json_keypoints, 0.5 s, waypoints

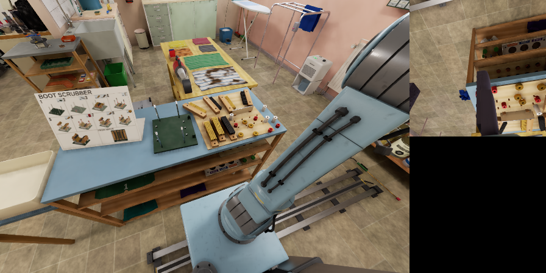R 145 -402 244, 0 0 -100, 0 100 0, 72. Base. Head -19 52. Camera 11 160 665, 59 -20 -78, -32 -95 0
{"arm": {"points": [144.7, -402.0, 364.2, 144.7, -448.0, 244.2, 144.7, -356.0, 244.2]}, "base": [0.0, 0.0, 0.000], "head": [-0.328, 0.901]}

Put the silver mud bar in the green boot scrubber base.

{"arm": {"points": [208.5, -382.9, 355.0, 203.7, -408.2, 235.0, 213.4, -357.9, 235.0]}, "base": [0.0, 0.5, 0.000]}
